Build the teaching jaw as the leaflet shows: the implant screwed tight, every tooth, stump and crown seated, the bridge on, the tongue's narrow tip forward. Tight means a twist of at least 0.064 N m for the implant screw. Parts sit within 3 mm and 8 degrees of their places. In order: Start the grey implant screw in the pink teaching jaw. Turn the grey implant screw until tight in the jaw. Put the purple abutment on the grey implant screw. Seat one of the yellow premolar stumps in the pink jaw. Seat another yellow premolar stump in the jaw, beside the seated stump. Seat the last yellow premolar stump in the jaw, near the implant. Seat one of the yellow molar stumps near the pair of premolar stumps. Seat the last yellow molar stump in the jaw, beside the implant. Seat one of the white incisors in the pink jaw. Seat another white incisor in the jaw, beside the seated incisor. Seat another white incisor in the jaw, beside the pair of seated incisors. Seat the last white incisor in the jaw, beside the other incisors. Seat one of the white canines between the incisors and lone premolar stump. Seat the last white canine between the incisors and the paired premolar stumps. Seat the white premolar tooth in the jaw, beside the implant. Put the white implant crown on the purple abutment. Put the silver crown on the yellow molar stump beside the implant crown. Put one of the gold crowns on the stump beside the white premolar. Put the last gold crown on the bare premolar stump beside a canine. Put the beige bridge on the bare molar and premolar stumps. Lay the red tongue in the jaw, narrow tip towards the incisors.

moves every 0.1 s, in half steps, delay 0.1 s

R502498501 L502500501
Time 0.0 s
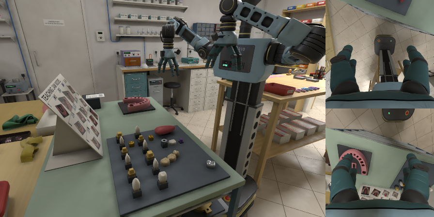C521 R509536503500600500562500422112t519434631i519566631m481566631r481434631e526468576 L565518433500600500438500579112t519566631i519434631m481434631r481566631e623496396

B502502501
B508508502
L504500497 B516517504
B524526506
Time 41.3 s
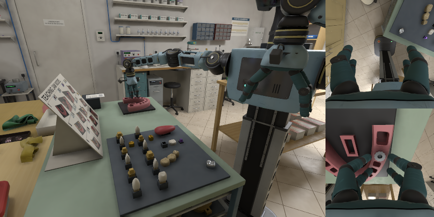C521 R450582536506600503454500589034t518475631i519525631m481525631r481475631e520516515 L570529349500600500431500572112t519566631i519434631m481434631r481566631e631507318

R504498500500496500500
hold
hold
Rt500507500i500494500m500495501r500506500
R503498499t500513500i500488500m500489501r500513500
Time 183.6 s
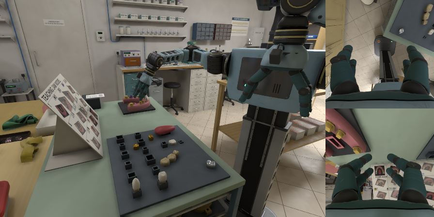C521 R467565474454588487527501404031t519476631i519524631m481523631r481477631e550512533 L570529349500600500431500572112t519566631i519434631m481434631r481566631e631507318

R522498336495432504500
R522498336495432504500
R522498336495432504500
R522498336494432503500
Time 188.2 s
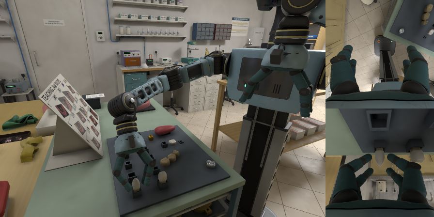C521 R484582337522580444593500538031t519476631i519524631m481523631r481477631e512532434 L570529349500600500431500572112t519566631i519434631m481434631r481566631e631507318

R503498504
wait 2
Rt500512500i500487499m500489500r500511500
hold
Rt500511500i500489500m500489500r500511500
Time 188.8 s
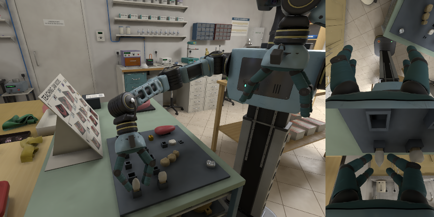C521 R484582338522580444593500538026t519479631i519521631m481521631r481479631e511532434 L570529349500600500431500572112t519566631i519434631m481434631r481566631e631507318

Rt500502499i500496499m500497499r500503499
Rt500504497i500491496m500495497r500505497
Rt500505497i500489495m500495497r500504497
Rt500508497i500488495m500493497r500506497
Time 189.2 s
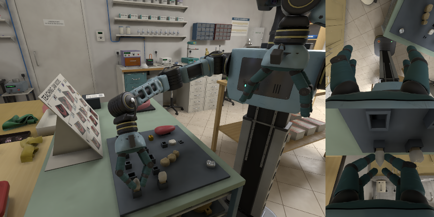C521 R484582338522580444593500538015t519484631i519516632m481512630r481488630e511532434 L570529349500600500431500572112t519566631i519434631m481434631r481566631e631507318

Rr500505499
Ri500489496
Rm500498500r500502500
R502494501
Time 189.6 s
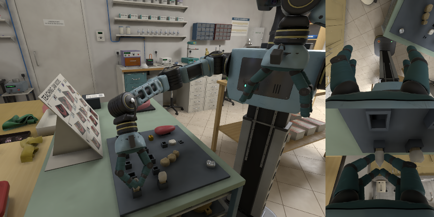C521 R484582338522580444593500538014t519485631i519515631m481507628r481493628e511532434 L570529349500600500431500572112t519566631i519434631m481434631r481566631e631507318

R502484501
R503472502
R503458504
R503446506
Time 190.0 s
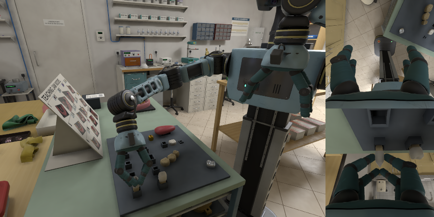C521 R484580337522580444593500538014t519485631i519515631m481507628r481493628e511531434 L570529349500600500431500572112t519566631i519434631m481434631r481566631e631507318

R501434510
R501428523
R500426546
R499434575498502499500
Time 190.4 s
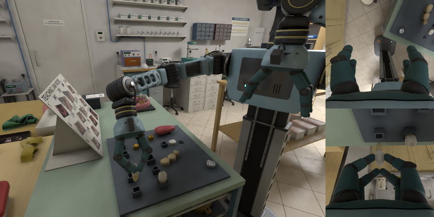C521 R484569339522580444593500537014t519485631i519515631m481507628r481493628e509527437 L570529349500600500431500572112t519566631i519434631m481434631r481566631e631507318

R496446601498506499500
R495464625499510497500
R492478642501516498500
R492490654501520498500
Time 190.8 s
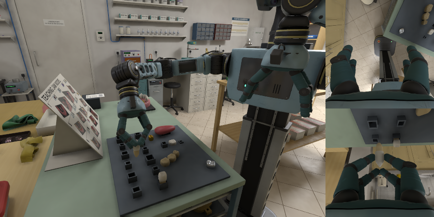C521 R482560359519580442595501532014t519485631i519515631m481507628r481493628e502525461 L570529349500600500431500572112t519566631i519434631m481434631r481566631e631507318

R493496661501524498500
R494500664501524498500
R493500665501526498500
R493500665502526497500
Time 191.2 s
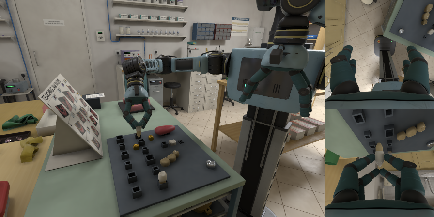C521 R481560383511579440598501519014t519485631i519515631m481507628r481493628e503524483 L570529349500600500431500572112t519566631i519434631m481434631r481566631e631507318

R493500665502526497500
R493500665501526498500
R491500664501528498500
R491500664501528498500e598470607
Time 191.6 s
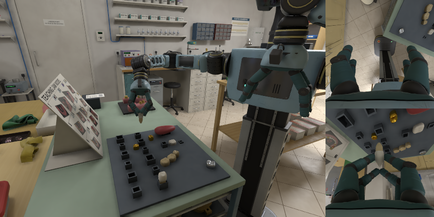C521 R479560414500579439600501501014t519485631i519515631m481507628r481493628e518518513 L570529349500600500431500572112t519566631i519434631m481434631r481566631e631507318

R491500664503528499500e606474593
R493500665503526499500e608476578
R493500665501528498500e608476565
R492500667501528498500e606480552
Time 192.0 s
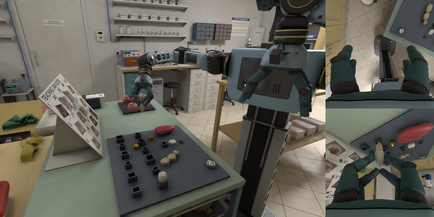C521 R477560441491579440599500485014t519485631i519515631m481507628r481493628e537514528 L570529349500600500431500572112t519566631i519434631m481434631r481566631e631507318

R490498666501528498500e602488543
R490498666503528499500e596492533
R491498664502528501500e583498523
R492500663502526501500e571502517
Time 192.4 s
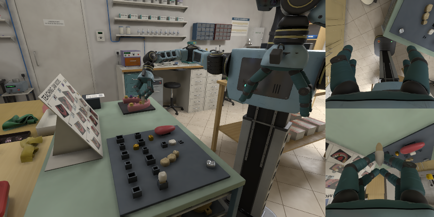C521 R475560465482579442596500471014t519485631i519515631m481507628r481493628e550512533 L570529349500600500431500572112t519566631i519434631m481434631r481566631e631507318

R492500663500522500500e558504511
R494504655501518498500e542508507
R495506641501514498500
R496510622
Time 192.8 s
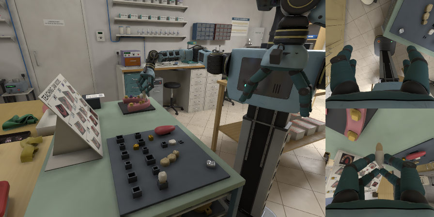C521 R473560495475579445591499458014t519485631i519515631m481507628r481493628e562514536 L570529349500600500431500572112t519566631i519434631m481434631r481566631e631507318

R496514601
R498518577502502501500
R499520552
R501518530
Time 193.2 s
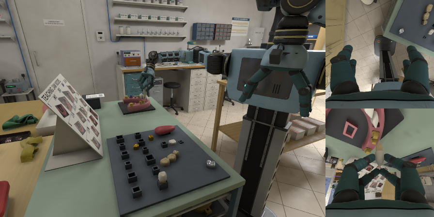C521 R472563508474579445590499457014t519485631i519515631m481507628r481493628e563515536 L570529349500600500431500572112t519566631i519434631m481434631r481566631e631507318

R501510514
hold
hold
hold
hold
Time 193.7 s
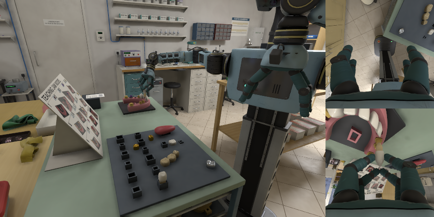C521 R472565511474580446590500456014t519485631i519515631m481507628r481493628e562515536 L570529349500600500431500572112t519566631i519434631m481434631r481566631e631507318

Rt500507498i500488495
R503498499
hold
hold
R503506499
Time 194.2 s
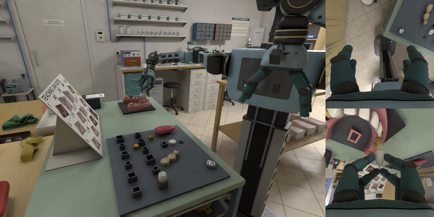C521 R472565511474580446590500456014t519485631i519515631m481507628r481493628e562515536 L570529349500600500431500572112t519566631i519434631m481434631r481566631e631507318

R504514500
R504526500
R504534500
R504542500
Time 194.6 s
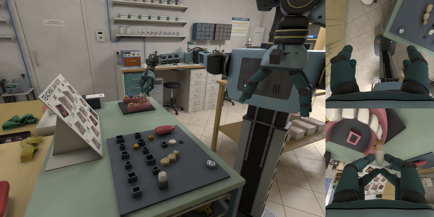C521 R472569511474580445590500456014t519485631i519515631m481507628r481493628e562516536 L570529349500600500431500572112t519566631i519434631m481434631r481566631e631507318

R503546499e493518501
R503544499e493518501
R501540498e493514501
R503532499e497510498
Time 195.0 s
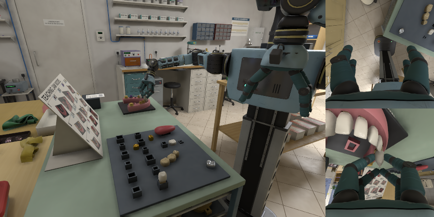C521 R472576511474580445590499456014t519485631i519515631m481507628r481493628e562518536 L570529349500600500431500572112t519566631i519434631m481434631r481566631e631507318

R503522499e496506500
R503512499e498504499
Re496502500
hold
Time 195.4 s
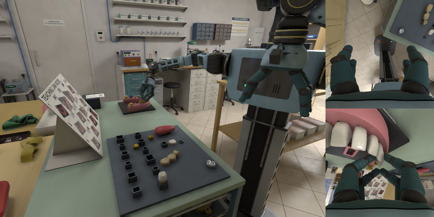C521 R472580511474580446590500456014t519484631i519515631m481507628r481493628e561520536 L570528349500600500431500572112t519566631i519434631m481434631r481566631e631507318

hold
Rt500506498i500491497m500499499
Rt500502500i500497499m500499500r500501500
Rt500499500i500501500m500501500r500499500
Rt500497500i500503500m500503500r500497500
Rt500495500i500505500m500505500r500495500
R503498499t500491500i500509500m500513502r500488502
Rt500495500i500506500m500513502r500488502
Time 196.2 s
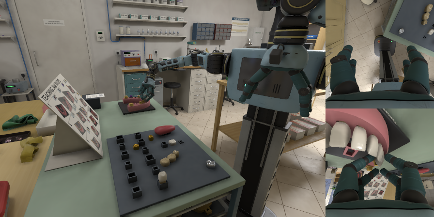C521 R472580511474580446590500456023t519480631i519519631m481510629r481489629e561520536 L570529349500600500431500572112t519566631i519434631m481434631r481566631e631507318

Rr500490502
Rm500506501
Rr500497501
R503496499
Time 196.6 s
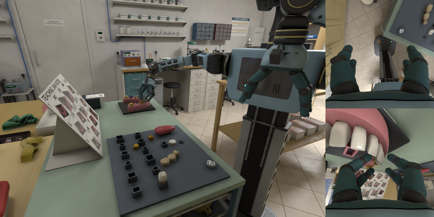C521 R472580511474580446590500456031t519476631i519524631m481522631r481478631e561520536 L570529349500600500431500572112t519566631i519434631m481434631r481566631e631507318

R503482499
R503468495r500499500
R500462470
R498464437
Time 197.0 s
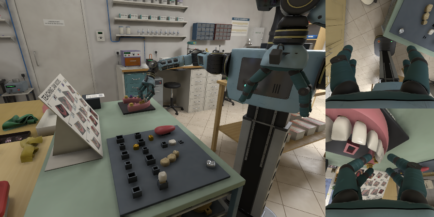C521 R472577510474580446590500456031t519476631i519524631m481523631r481477631e561519536 L570529349500600500431500572112t519566631i519434631m481434631r481566631e631507318

R497474402500498500500e489490499
R496482379500494500500
R500488365500490500500
R502494361500486500500
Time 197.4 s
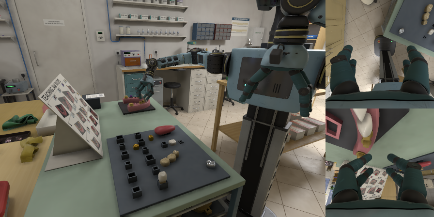C521 R471573494475580446591500458031t519476631i519524631m481523631r481477631e560516536 L570529349500600500431500572112t519566631i519434631m481434631r481566631e631507318

R505496359500482500500
R507496360497478501500e438502484
R510498359497476501500e432504478
R512498360497476501500e427512475
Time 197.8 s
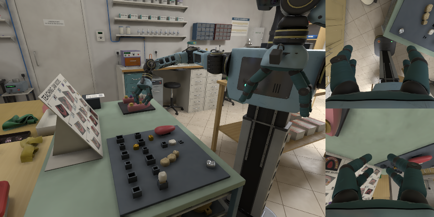C521 R471572467482580443595500469031t519476631i519524631m481523631r481477631e549515533 L570529349500600500431500572112t519566631i519434631m481434631r481566631e631507318

R514498359500474500500
R514496359499474502500
R518498361499474502500
R522498361499474502500
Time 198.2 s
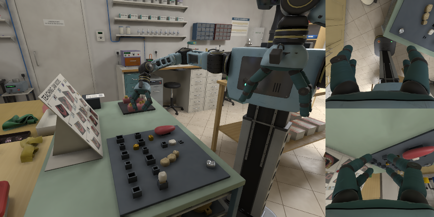C521 R473572443491580441599500484031t519476631i519524631m481523631r481477631e535516527 L570529349500600500431500572112t519566631i519434631m481434631r481566631e632507318

R524496362500474500500
R527498362500474500500
R528498362498474499500
R531498362497474501500
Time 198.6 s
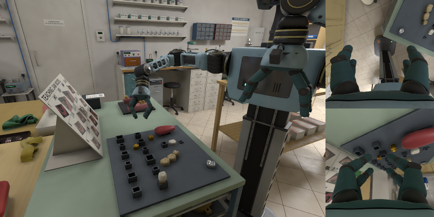C521 R477572423499580440600500497031t519476631i519524631m481523631r481477631e524517519 L570529349500600500431500572112t519566631i519434631m481434631r481566631e632507318

R533496363497474501500
R537498363499474502500
R539498364499474502500
R541498365499474502500
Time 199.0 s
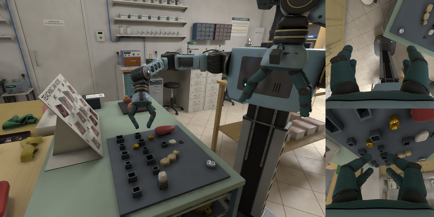C521 R482572399508580441599499513031t519476631i519524631m481523631r481477631e511520504 L570529349500600500431500572112t519566631i519434631m481434631r481566631e632507318

R544496367499474502500
R547498366499476502500
R549498367499478502500
R550498370499480502500
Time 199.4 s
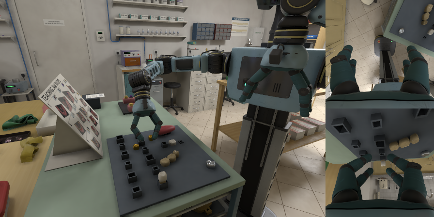C521 R490572374518580443596499530031t519476631i519524631m481523631r481477631e502524479 L570529349500600500431500572112t519566631i519434631m481434631r481566631e632507318

R551498375499484502500
R551500384499488502500
R546504402e507500401
R538506420
